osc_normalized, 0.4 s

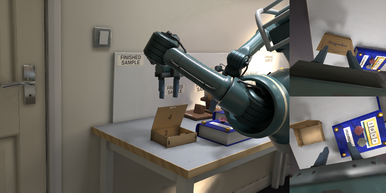R 323 1 142, 34 -3 -94, -8 -100 0, 60. L 467 138 181, -5 0 -100, -9 -100 0, 60. Base. Camera -401 1024 404, 74 -65 -19, -65 -76 5

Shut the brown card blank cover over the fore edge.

[-0.063, -0.108, 0.067, 0.000, 0.000, 0.000, -0.09, -0.082, 0.009, -0.009, -0.005, -0.081, 0.000, -0.09, 0.000, 0.000, 0.000]
